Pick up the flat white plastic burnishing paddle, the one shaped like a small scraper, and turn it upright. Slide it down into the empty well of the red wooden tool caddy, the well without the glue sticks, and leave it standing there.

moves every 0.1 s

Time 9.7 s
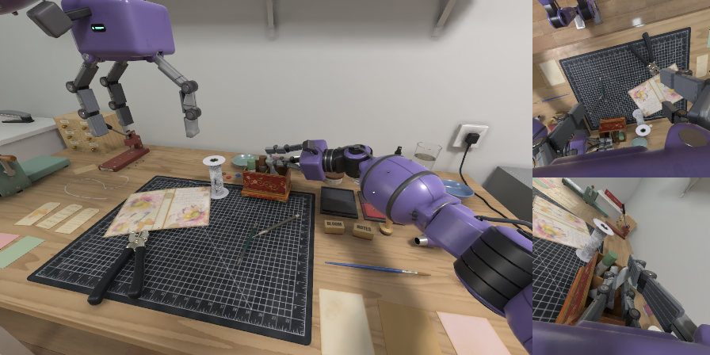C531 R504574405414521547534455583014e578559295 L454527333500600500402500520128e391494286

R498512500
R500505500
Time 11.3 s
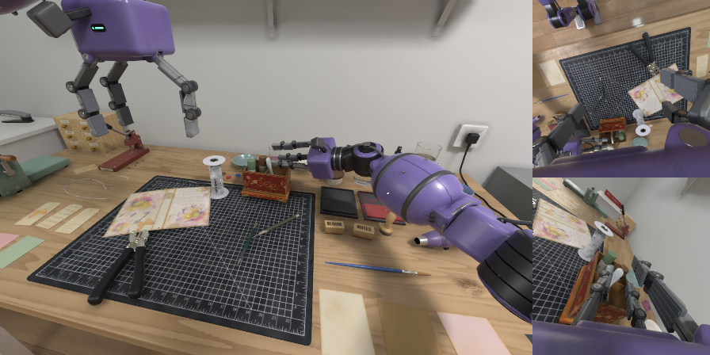C531 R510569402414521547534455583032e586558292 L454527333500600500402500520128e391494286

R532474482500500500540
R531476483500500500540
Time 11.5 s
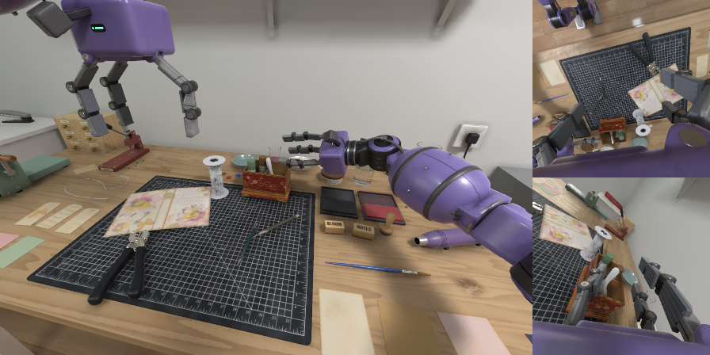C531 R517563398415522547534455582065e594555288 L454527333500600500402500520128e391494286

R527480485500499500540e524487486
R519486489500499500540
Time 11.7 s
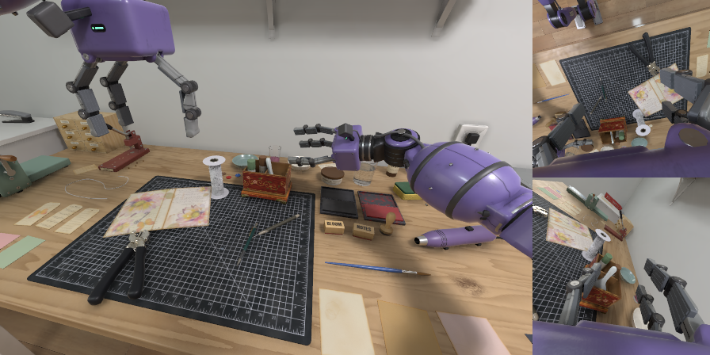C531 R522560395415522547534455582074e599552285 L454527333500600500402500520128e391494286

R513491493500500500540
R506497496500500500530
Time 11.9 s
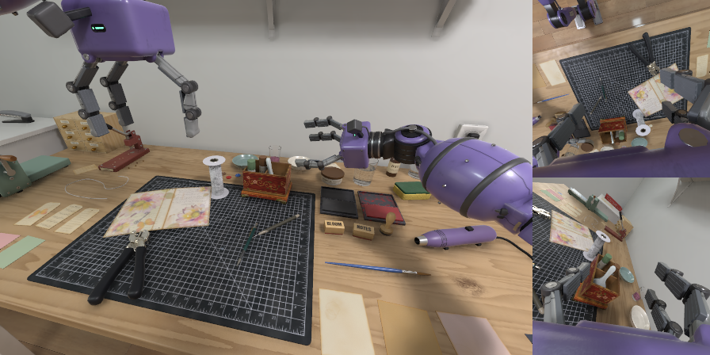C531 R526557393415522547534455582117e602551283 L454527333500600500402500520128e391494286

hold
hold
